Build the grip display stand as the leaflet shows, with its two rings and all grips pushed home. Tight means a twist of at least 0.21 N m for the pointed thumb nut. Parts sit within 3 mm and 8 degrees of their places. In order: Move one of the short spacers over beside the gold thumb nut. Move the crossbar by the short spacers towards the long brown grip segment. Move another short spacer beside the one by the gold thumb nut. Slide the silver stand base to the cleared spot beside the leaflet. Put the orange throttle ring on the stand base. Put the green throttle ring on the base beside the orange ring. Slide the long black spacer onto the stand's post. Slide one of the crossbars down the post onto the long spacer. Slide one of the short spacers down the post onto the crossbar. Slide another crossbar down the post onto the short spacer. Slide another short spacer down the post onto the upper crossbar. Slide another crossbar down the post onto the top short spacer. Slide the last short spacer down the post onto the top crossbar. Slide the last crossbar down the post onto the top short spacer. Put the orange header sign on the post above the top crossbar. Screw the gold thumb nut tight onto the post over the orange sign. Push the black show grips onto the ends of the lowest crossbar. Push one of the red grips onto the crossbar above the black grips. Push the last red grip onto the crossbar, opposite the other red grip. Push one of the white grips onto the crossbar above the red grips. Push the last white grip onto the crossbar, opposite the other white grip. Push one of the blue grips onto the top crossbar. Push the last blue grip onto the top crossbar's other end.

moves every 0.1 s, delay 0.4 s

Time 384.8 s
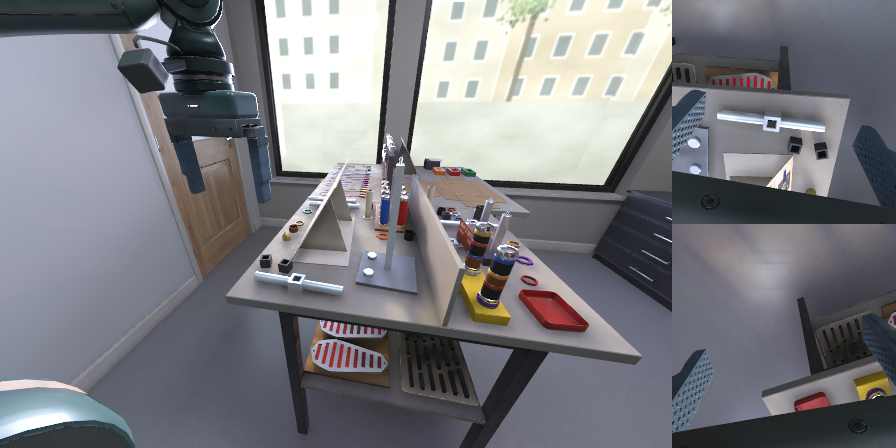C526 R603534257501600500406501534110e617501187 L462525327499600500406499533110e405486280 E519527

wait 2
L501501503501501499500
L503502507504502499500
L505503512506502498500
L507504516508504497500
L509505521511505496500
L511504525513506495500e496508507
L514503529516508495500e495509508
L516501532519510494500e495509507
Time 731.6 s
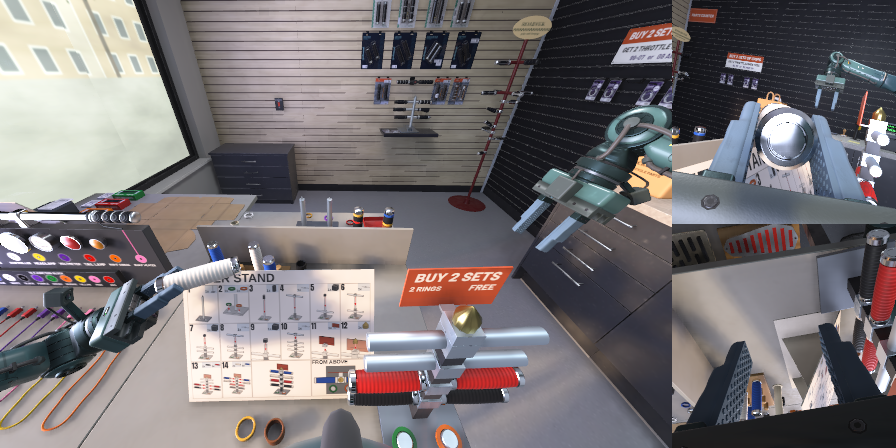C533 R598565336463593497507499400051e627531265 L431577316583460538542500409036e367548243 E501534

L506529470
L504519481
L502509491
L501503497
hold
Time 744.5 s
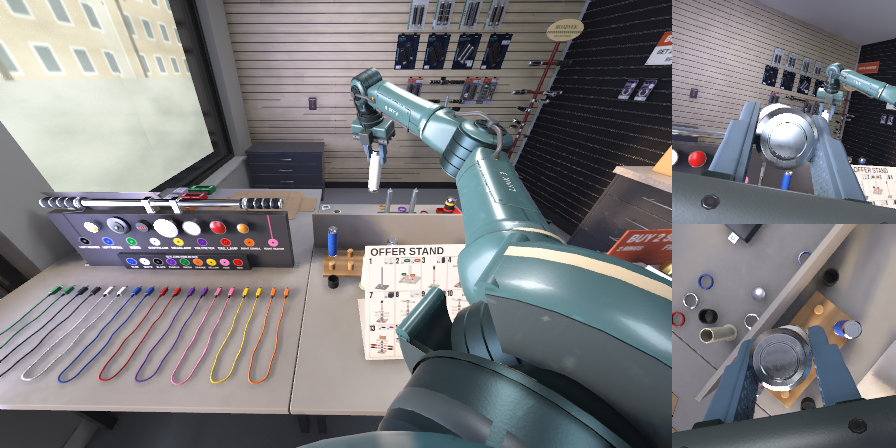C533 R534551419525592531577500436036e559523342 L394549262534460585593501463036e394551145 E456534

L497498501
hold
hold
B498500496
B491499484
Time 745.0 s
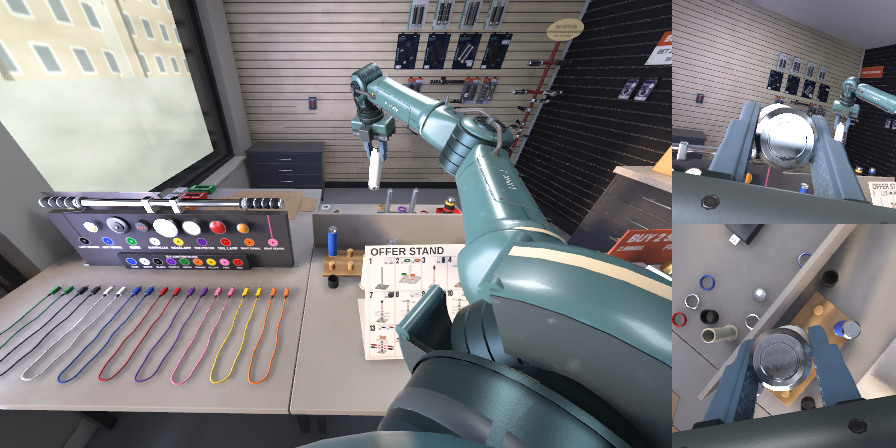C533 R534550419525592531577500436036e558522342 L377540267533460585593500464036e390556152 E456534

L501499499 B482497468
B474496453
B468496442
B465496435
B464496433
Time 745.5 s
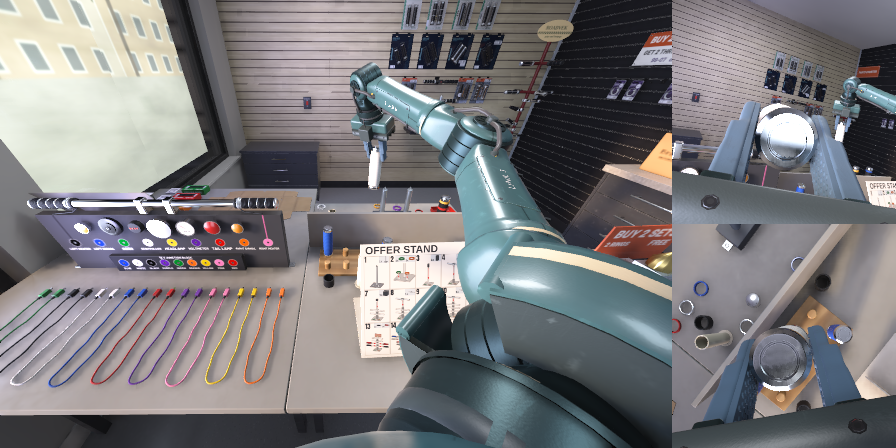C533 R534549419526592531577500436036e557522343 L377540267533460585593500464036e391556151 E456534

B466496436
B470496444
R499500500500500499500 B476497456
B484498471
B494499487
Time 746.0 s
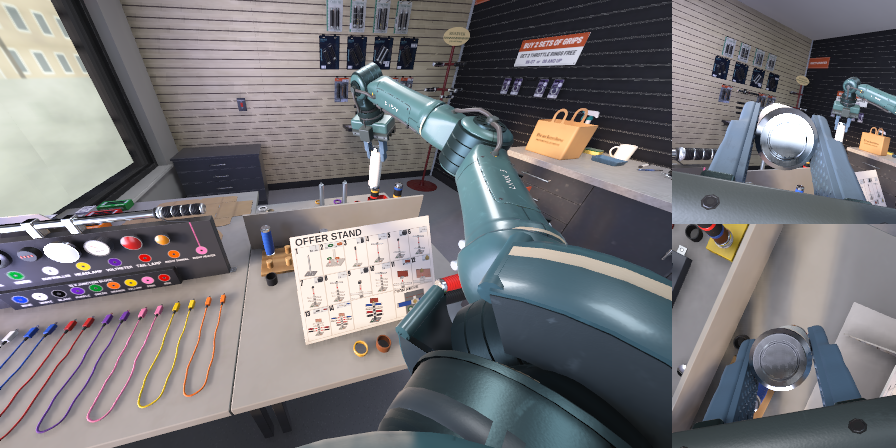C533 R534550420525592531577501436036e554522344 L377540267533460585593500464036e390556150 E456534

hold
hold
hold
hold
hold
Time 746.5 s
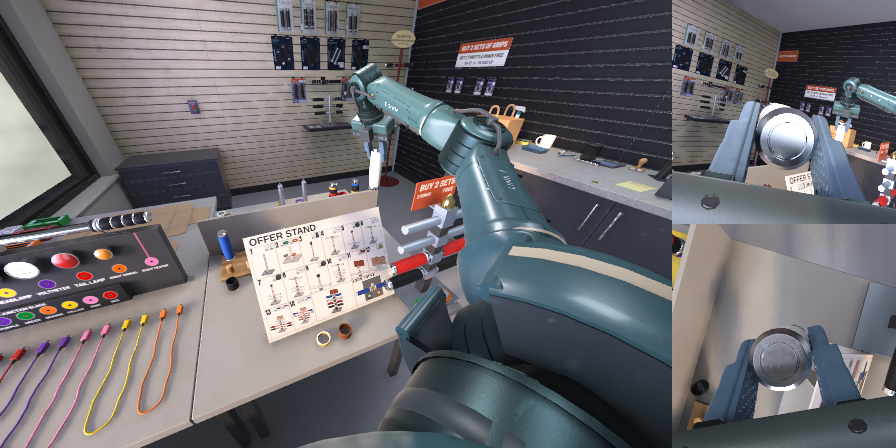C533 R534550420525592531577500436036e558522342 L377539267533460585593501464036e390556152 E456534

hold
hold
R500499499
hold
hold
B501499498
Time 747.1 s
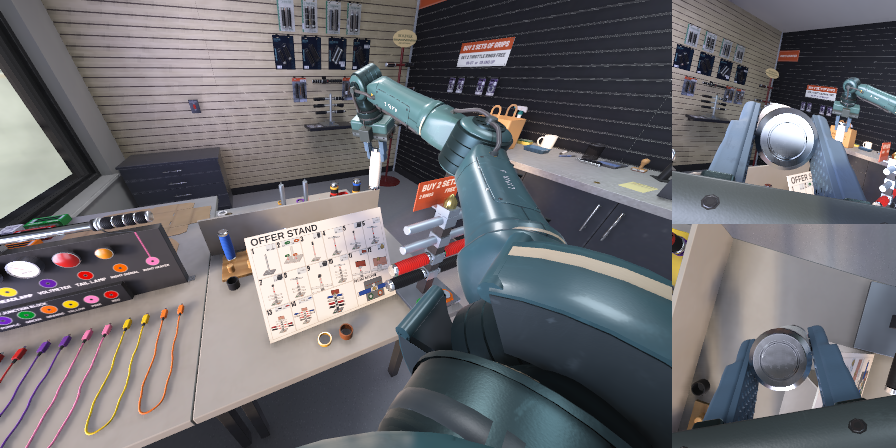C533 R534550420526592531577500436036e558522342 L377540267533460585593500464036e390556152 E456534

B501496495
B502492491
B503488487
B505485483
B506482479
B506479476
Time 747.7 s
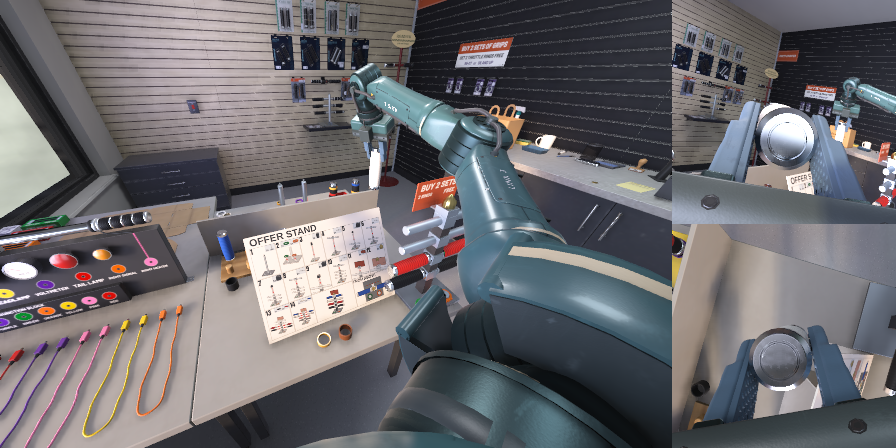C533 R534549419526591531577500436036e559522342 L377540267533460585593500464036e390556152 E456534

B506476473
B507473469
B508471466
B509469464
B509467462
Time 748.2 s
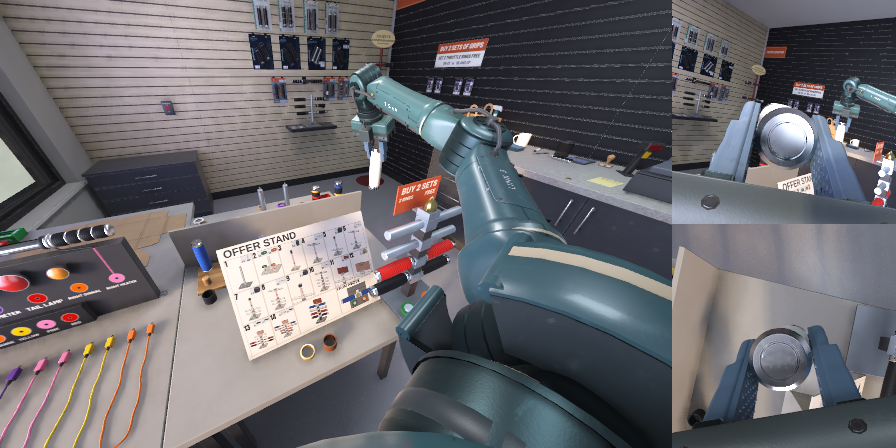C533 R534550419526591531577500436036e559522342 L377540267533460585593500464036e390556152 E456534

B509465460
B510464458
B510463456
B510462456
B510461455
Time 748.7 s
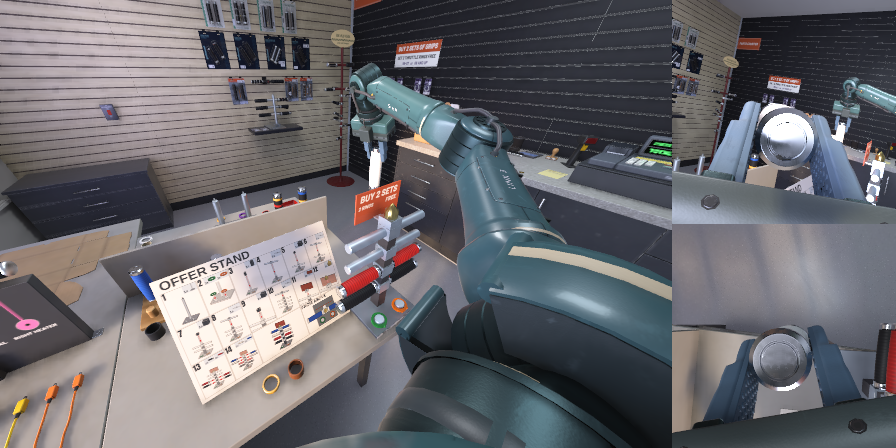C533 R534550419526592531577500436036e559522342 L377540267533460585593500464036e390556152 E456534

B510461455
B510461455
B510461456
B510462456
B510463457
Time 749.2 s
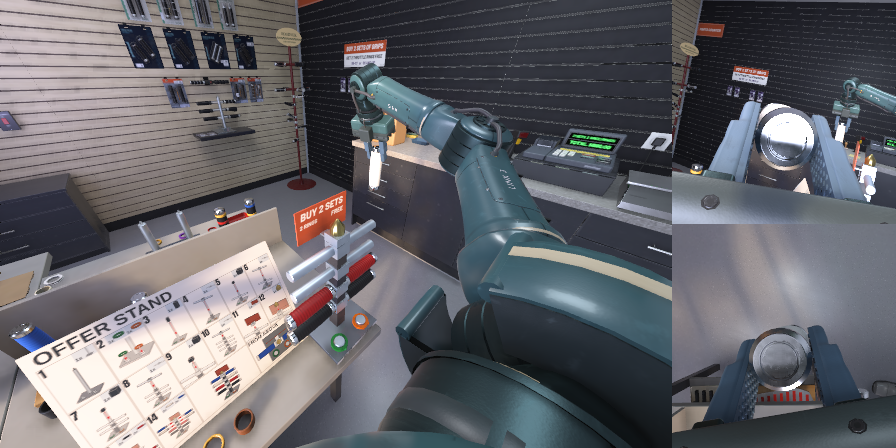C533 R534550419526592531577500436036e558522342 L377540267533460585593500464036e390556152 E456534

B510465459
B509466461
B509468463
B508470465
B508473468
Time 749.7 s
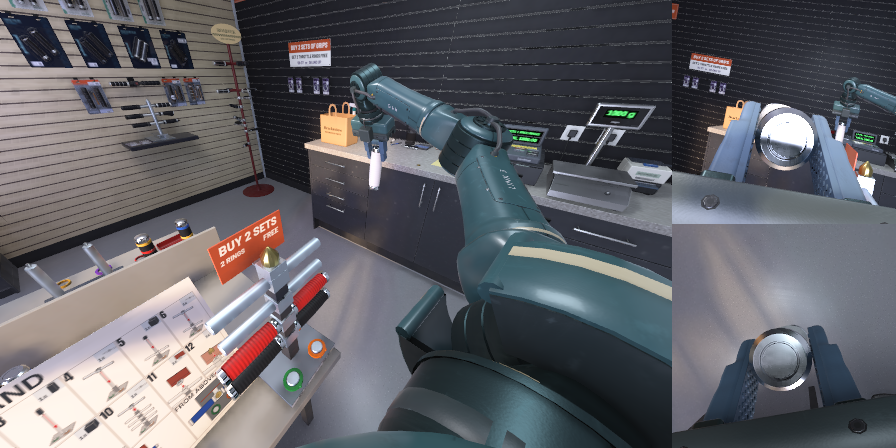C533 R534550419526592531577500436036e558522342 L377540267533460585593500464036e390556152 E456534

B507475472
B506478475
B505481478
B505484481
B504487485
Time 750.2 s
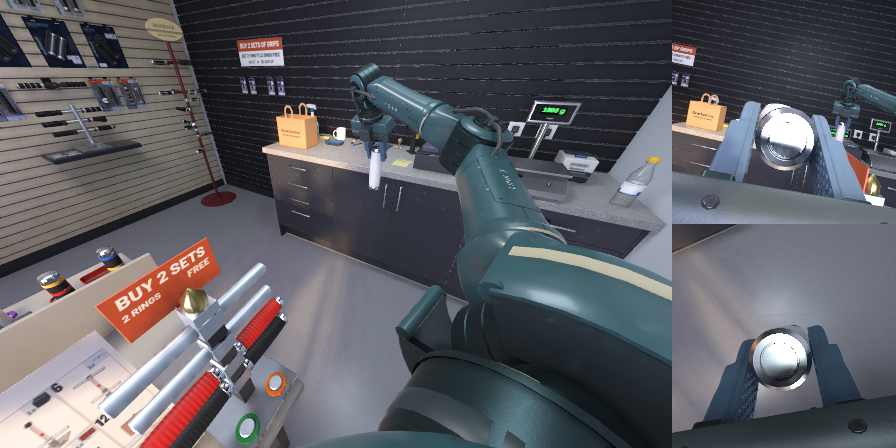C533 R534550419526592531577500436036e558522342 L377540267533460585593500464036e390556152 E456534

B503491489
B502494493
B501497496
hold
hold
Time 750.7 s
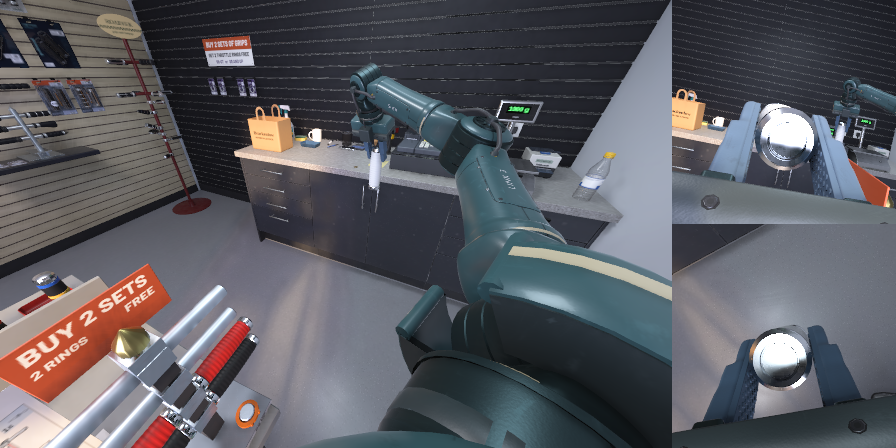C533 R534550419526592531577500436036e558522342 L377540267533460585593500464036e390556152 E456534

hold
hold
hold
E504500
E522500
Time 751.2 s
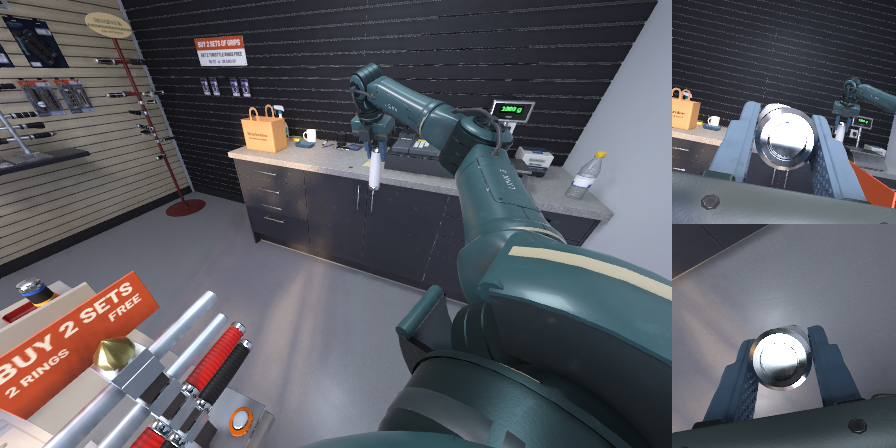C533 R534550419526592531577500436036e558522342 L377540267533460585593500464036e390556152 E456534

E552500
E585500
E615500
E635500
E644500
E641500
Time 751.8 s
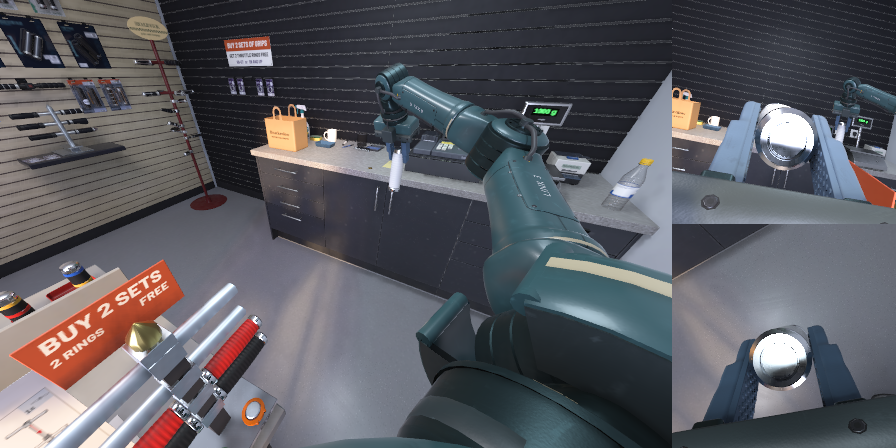C533 R559550414530592527568500427036e573522334 L383540283543460581588500453036e381556167 E463534

E626500
E600500
E566500
hold
hold
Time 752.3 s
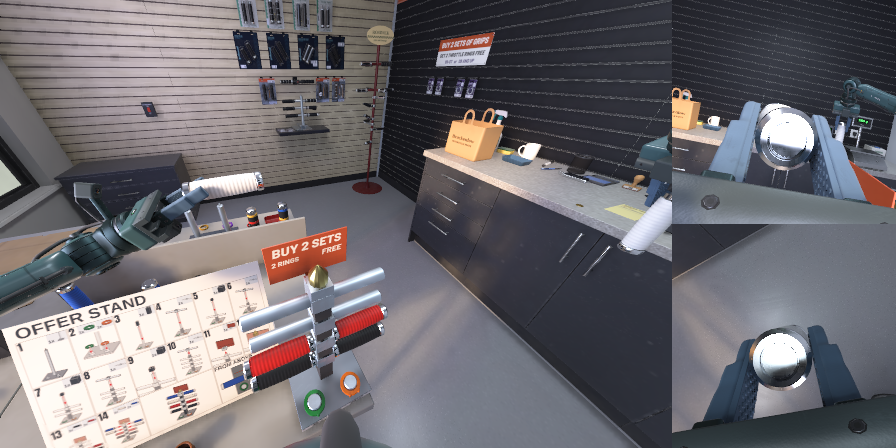C533 R669550327540592501502500400036e626522258 L451540347586460531534500406036e372556261 E505534

hold
hold
hold
hold
hold
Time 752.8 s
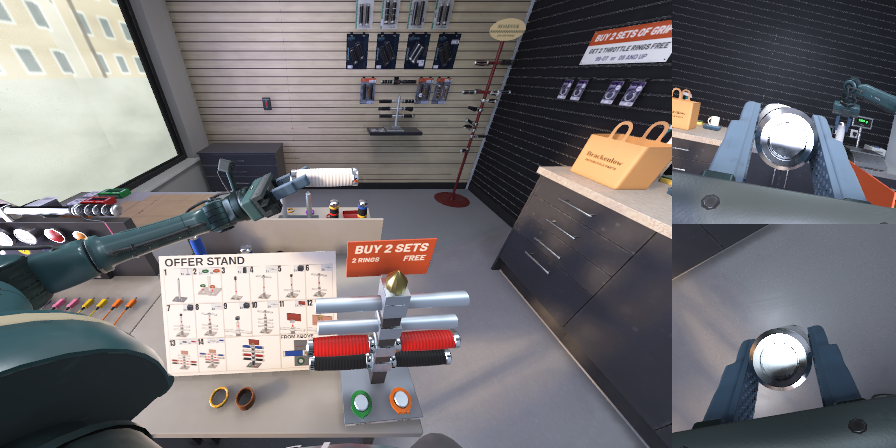C533 R691550274539592489473500404036e630522221 L488540356591460505506500400036e388556297 E522534

Le500503499
Le502511498
Le503516497
Le504518497
Le505519497
Le506521496
L500499499e508522496
Le509523496
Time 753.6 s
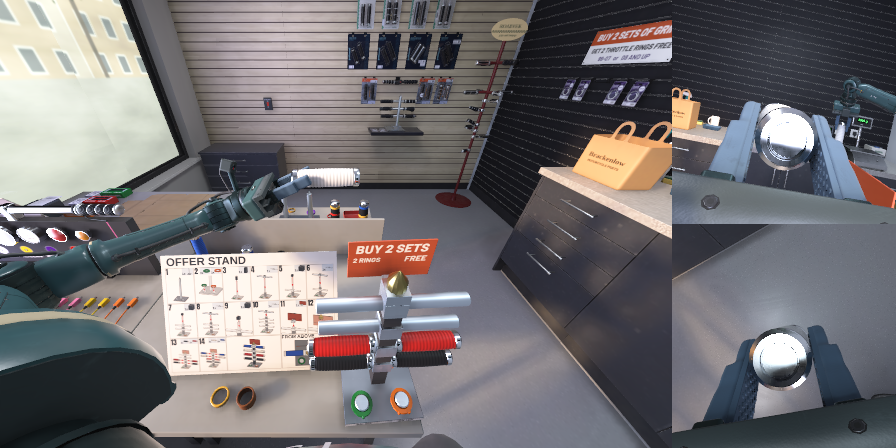C533 R691550274539592489473500404036e630522220 L488540356591460505505500400036e389560296 E522534

Le508519497
L500500500
hold
hold
R490504505504496501500 L499500487
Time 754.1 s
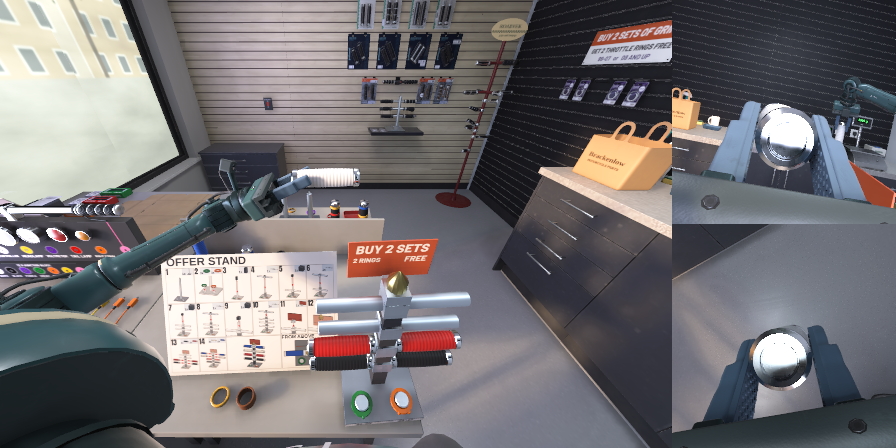C533 R691550274539592489473500404036e630522220 L488540356591460505506500400036e393571294 E522534

R479509510509492503500 L498500473
R467514513514487506500 L497500458
R458517517517484508500 L497500448e482500465
R452518520519482510500 L495503444e488514455
R450518520519482512500 L492507444e494522448
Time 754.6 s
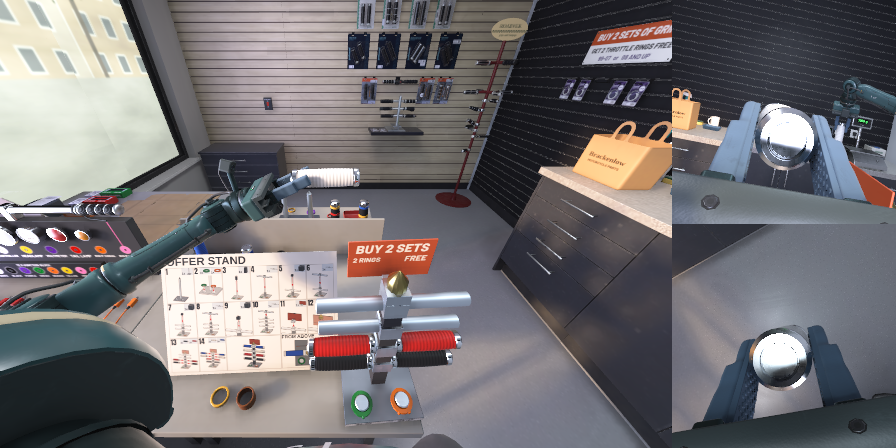C533 R690550274539592492475502403036e631523218 L488540354591459505506500400036e392573292 E522534

R447519520519481513500 L487513445e495518440
R445520521519480515500 L482520446
R443519520518479517500 L477529451
R443518519516479518500 L473536457501501499500
R443519519515480519500 L472542463e509495440
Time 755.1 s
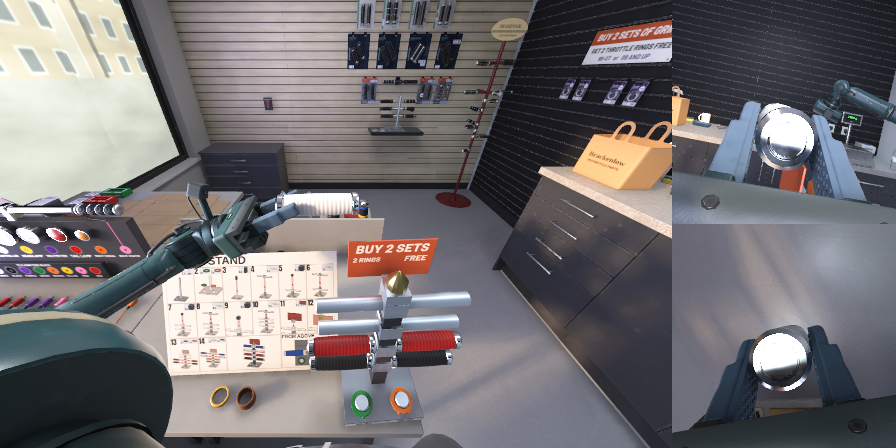C533 R668560284522593530501531405036e632532200 L485541327591460506506500400036e384577271 E522534

R443519518514480520500 L473547468e512494449
R443518517512480521500 L476552474e521507458
R443518516510479522500 L482557480
R443519515508479523500 L489560488
R444518515506480524500 L495561494
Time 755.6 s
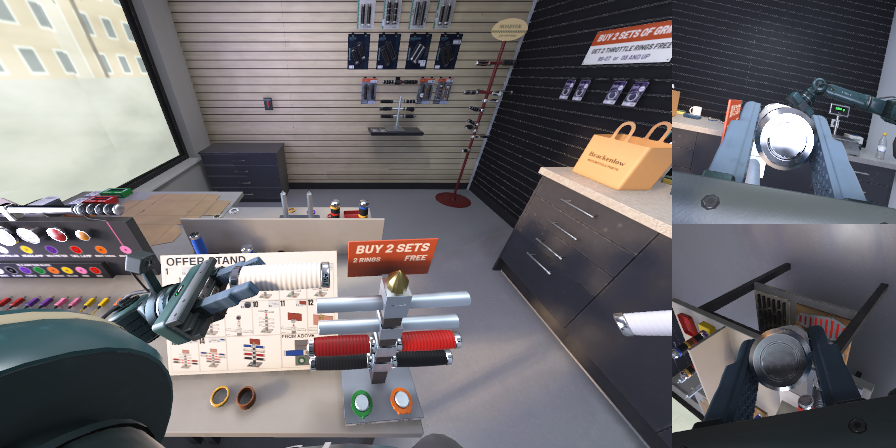C533 R637570296477578558520562425036e631537192 L472558302591460505506501400036e386579234 E522534

R446517513505481523500e501515540 L498551498500500500500
R449516512503481522500e498518544 L500536500
R458512509502485518500 L501521500500500500500
R470508506501489513500 L501508500
R484504503500494508500
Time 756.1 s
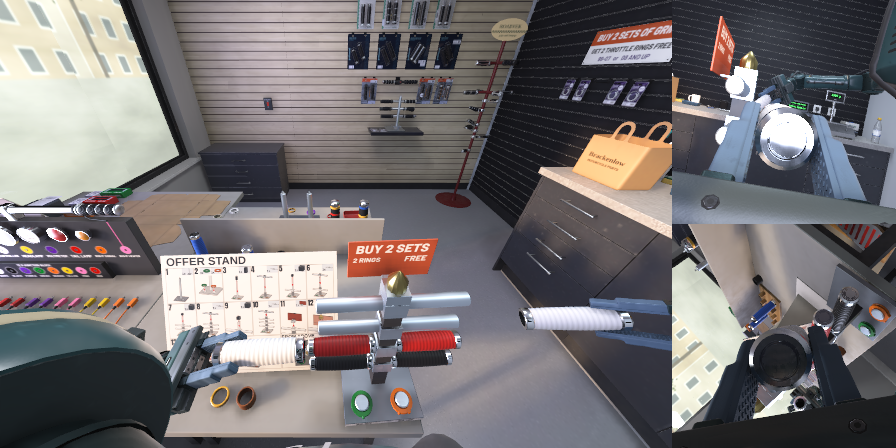C533 R606580304428547551515582445036e633543203 L464589292591459504505500400036e395585222 E522534

R494502501
hold
R500499499500500500500
hold
R500504502 L500497507
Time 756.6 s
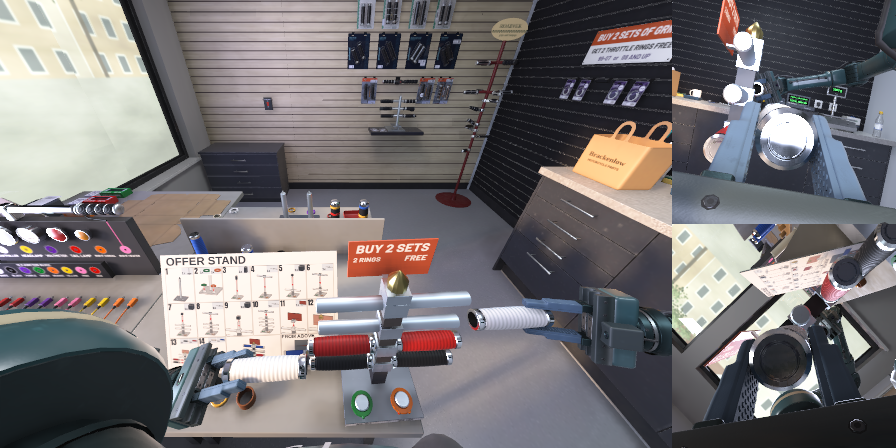C533 R587586309407521531503587450036e631551221 L464599292591459505505500400036e398589224 E522534

R500512507500499501500 L499493517e495502514
R498516509 L499491526
R496515508500499501500 L499489531500499500500
R494510504 L502490525
R491503501 L507494514
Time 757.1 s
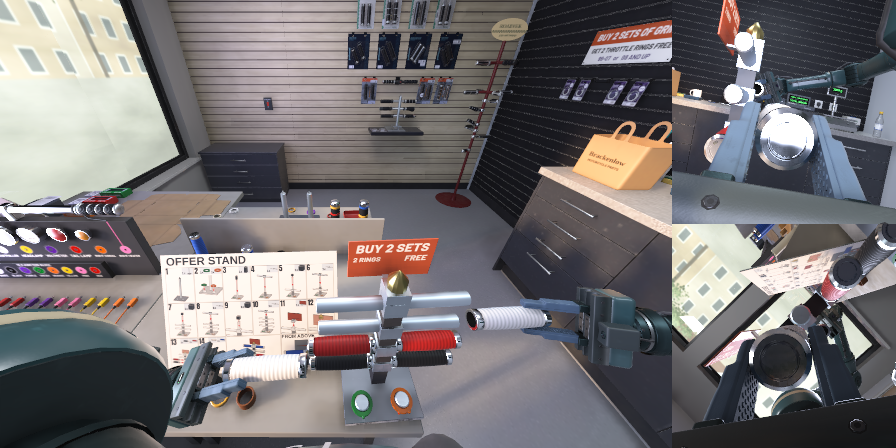C533 R586587309407520531503587450036e631552222 L464598293591459505505500400036e397589225 E522534

R490500499 L510498505
R490499498 L511499502
R491499498 L511500501
L511500500500500500500
R499500500 L508500500
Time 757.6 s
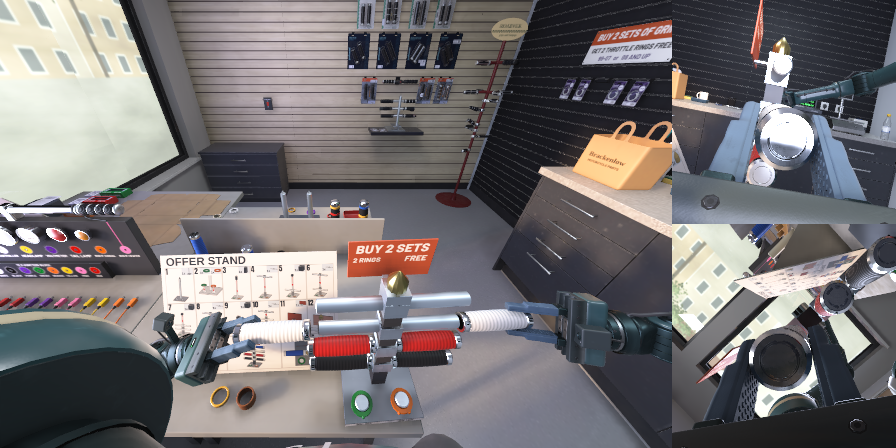C533 R584593312406519529502587450036e629555227 L465594305591460505506501400036e396592234 E522534

L504499500
hold
hold
R499499499 L501500500
R490499499 L510500501
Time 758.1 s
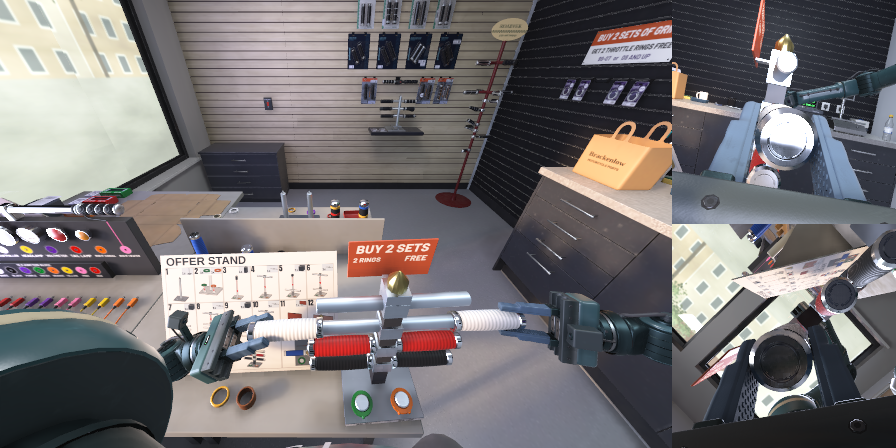C533 R581593312406519529502587450036e629555226 L470594306591460505506500400036e398594235 E522534

R480499498 L520499501
R470499498500499501500 L530499502
R464499497 L536500503
R463499497 L536500503e511511511
R465499496 L531500502e510509510
R470499496 L522500502
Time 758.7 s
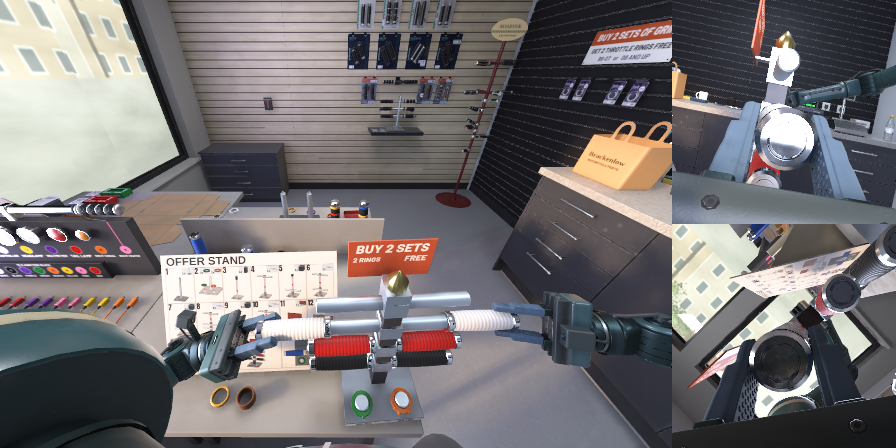C533 R576593312406519529502587450036e629556226 L475594306591460506506500400036e400596236 E522534

R477498496 L515500501
R482498496 L512500501
R484498496 L510500501
R489498496 L505500501
hold
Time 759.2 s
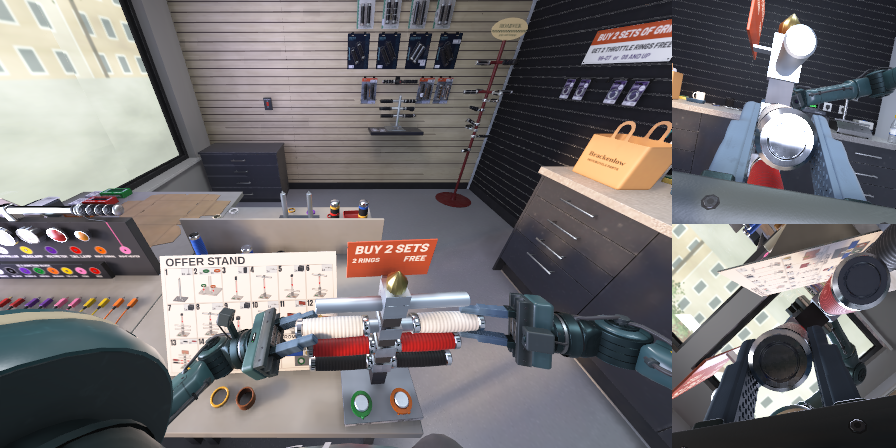C533 R560593311406520529503587450035e629557227 L492594307591460505506501400036e406602241 E522534

hold
R498499498500499501516 L501500500500499501515
R500499499 L499500500
L499500500500500500500
R503500500 L497501500
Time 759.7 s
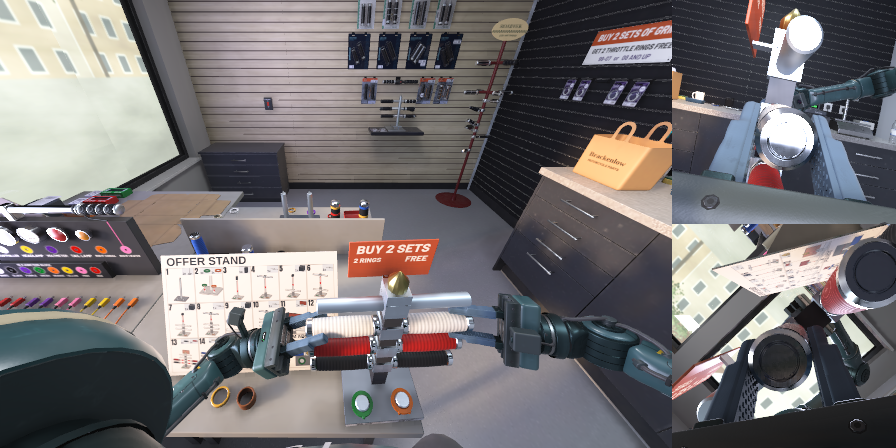C533 R556593311407520530503587450035e629557228 L496594308591460505506501400036e408604242 E522534

R511498498 L488505499
R521496494e505490489 L478507498
R532495492500501498500 L475497498
R540495492500503494500 L476481499
R549496493500506487500 L485461503
